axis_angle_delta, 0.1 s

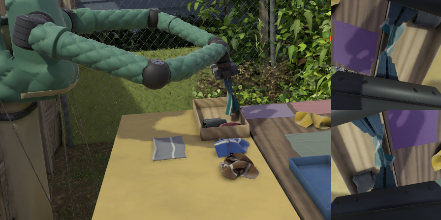R 903 82 168, 20 14 -97, 98 4 21, 3. L 898 174 167, 21 -13 -97, -98 -5 -21, 2. Base. Camera 717 -2038 679, -6 96 -27, 100 4 -8

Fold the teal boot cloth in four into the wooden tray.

right position: 1.7 0.1 -1.8; rotation: 0.11 -0.99 0.00 2.6; gripper: 0.6
left position: 1.8 0.1 -1.8; rotation: -0.08 -1.00 0.00 2.5; gripper: 0.0
base: 0.0 0.0 0.0
